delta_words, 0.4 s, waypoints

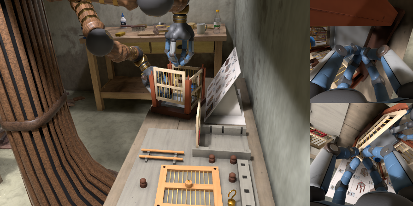R 85 383 1199, -6 100 -7, 51 9 86, 19, tips 0 -21 177, 17 0 176, 0 17 176, -18 0 175. L 19 614 1345, 53 79 -31, -76 29 -57, 0, tips 0 8 176, 12 1 178, 1 -7 177, -11 0 179. Camera 673, -3 44 90, 100 7 0

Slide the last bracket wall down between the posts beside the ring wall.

R left 12 down 2 away 6 tipaway 1 ccw 12 tipright 1 open 11t500497502i508500503m500507503r493500503 L up 1 tipaway 4 cw 5 tipleft 1t500502500i498501498m500500499r502500498
